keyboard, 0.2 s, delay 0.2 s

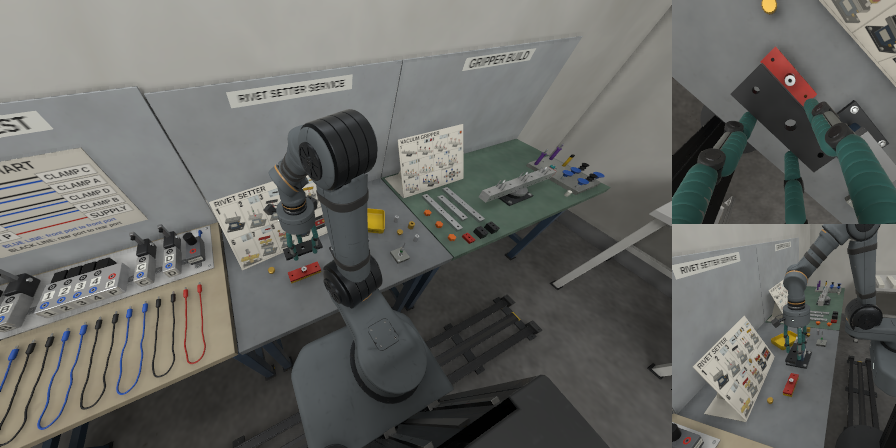R -108 617 427, 0 100 1, -41 0 91, 60. Camera 823, 0 75 66, 100 0 0

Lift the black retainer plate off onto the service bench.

> a37 f6 s25 x10
